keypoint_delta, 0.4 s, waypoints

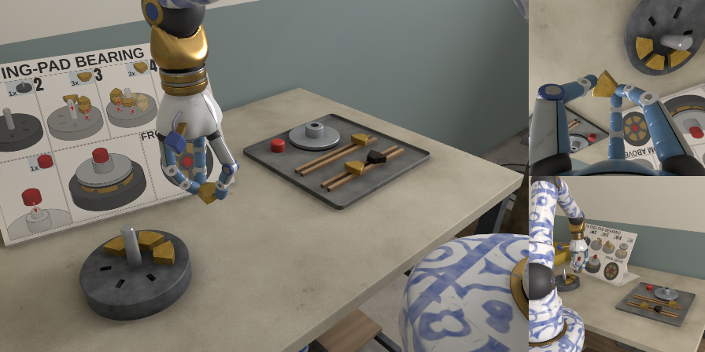R -108 347 543, 1 100 0, -85 1 52, 18, tips 0 -39 146, 6 2 146, -5 2 147. Base. Camera 479, -1 53 85, 100 3 0

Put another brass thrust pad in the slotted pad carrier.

R440500431497500488503500508t500516496i481490487m520490486 B500500500
